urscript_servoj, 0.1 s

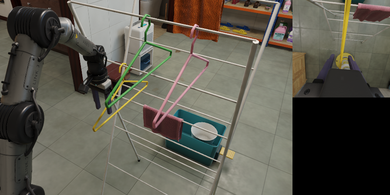R joints -17 24 9 97 -2 46 19, 439 131 927, 9 0 -100, 0 -100 0, 45. Camera -97 -366 1498, 70 41 -58, 52 -86 3
servoj([-0.3035, 0.4116, 0.1582, 1.6962, -0.0357, 0.7946, 0.3293])
rq_move(112)

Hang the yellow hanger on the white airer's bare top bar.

servoj([-0.3019, 0.4381, 0.1848, 1.7015, -0.0381, 0.7341, 0.3312])
